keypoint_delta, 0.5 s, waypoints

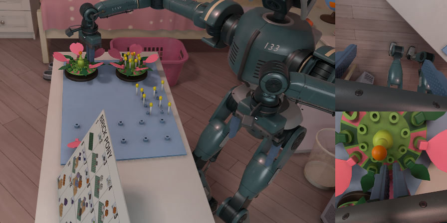R -255 790 1351, 0 100 0, -64 0 77, 8. L 272 600 656, 0 100 0, -64 0 77, 110. Base. Camera 858, 6 61 79, 99 -10 0

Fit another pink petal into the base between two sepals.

R500500501510500487491500510 L499500500 B500500500
